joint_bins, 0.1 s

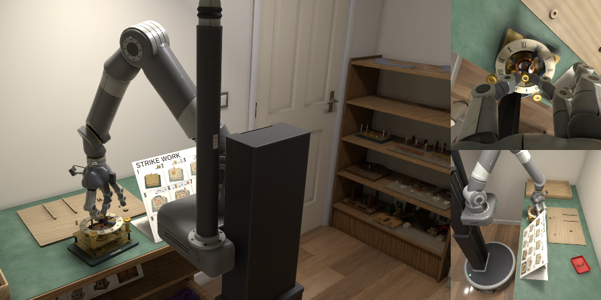R joints -41 29 -20 119 7 40 56, 484 188 137, 0 0 -100, 53 -85 0, 13, tips 0 -21 176, 30 99 175, 0 15 178, -30 95 177. Torso joints 850. Base. Camera -746 699 842, 71 -61 -35, -65 -76 3

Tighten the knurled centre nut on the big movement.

118 130 117 129 136 128 161 0 128 128 128 128 128 128 128 128 128 128 128 128 128 128 128 128
